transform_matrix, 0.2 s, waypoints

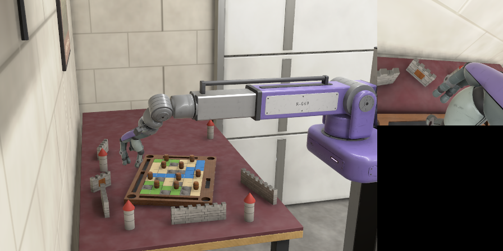R 786 -46 104, 1 -1 -100, 66 -75 2, 29, tips 15 26 122, 24 70 123, 6 70 123, -9 32 78, -18 32 70. Base. Camera 909 1298 672, -22 -92 -32, -97 23 -1
matrix: 0.755 0.656 0.010 0.786 0.656 -0.755 -0.014 -0.046 -0.002 0.017 -1.000 0.104; gripper: 0.029; thumb: 0.015 0.026 0.122; index: 0.024 0.070 0.123; middle: 0.006 0.070 0.123; ring: -0.009 0.032 0.078; little: -0.018 0.032 0.070
base: 0.000 0.000 0.000

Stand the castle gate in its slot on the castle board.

matrix: 0.777 0.629 0.008 0.840 0.629 -0.777 -0.006 -0.070 0.003 0.010 -1.000 0.103; thumb: 0.015 0.025 0.122; ring: -0.009 0.031 0.078; little: -0.018 0.033 0.071
